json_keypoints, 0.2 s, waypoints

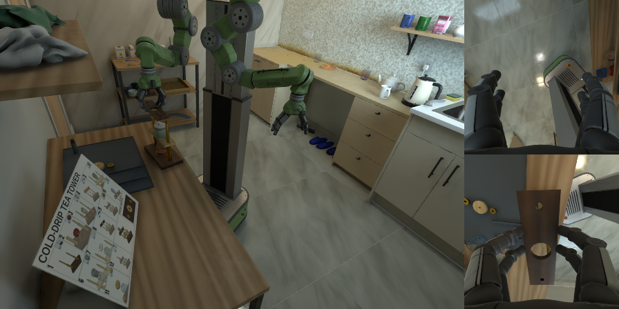R 338 -117 282, 1 -1 -100, -94 35 -1, 52, tips 18 -36 146, 18 32 146, -18 32 146, -18 -36 146. L 53 464 237, 0 0 -100, 67 -74 0, 126, tips 18 74 147, 18 -74 147, -18 -74 147, -18 74 147. Base. Camera 1074 766 791, -71 -42 -57, -54 84 7
{"right": {"points": [337.1, -116.3, 402.1, 371.5, -129.7, 282.5, 304.5, -104.6, 281.8], "thumb": [18.3, -35.8, 146.1], "index": [18.4, 31.7, 145.8], "middle": [-18.4, 31.8, 146.0], "ring": [-18.4, -35.7, 146.2]}, "left": {"points": [52.7, 464.2, 356.8, 101.8, 410.1, 236.8, 3.5, 518.2, 236.8], "thumb": [18.4, 74.0, 146.6], "index": [18.4, -74.1, 146.5], "middle": [-18.4, -74.1, 146.5], "ring": [-18.4, 74.1, 146.5]}, "base": [0.0, 0.0, 0.000]}

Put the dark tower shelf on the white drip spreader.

{"right": {"points": [318.8, -112.0, 397.9, 346.5, -122.6, 278.2, 293.1, -103.5, 277.6], "thumb": [18.3, -11.5, 139.7], "index": [18.4, -1.8, 133.4], "middle": [-18.4, -3.7, 132.6], "ring": [-18.4, 1.1, 134.2]}, "left": {"points": [52.6, 463.9, 356.8, 101.7, 409.7, 236.9, 3.4, 517.8, 236.8]}}
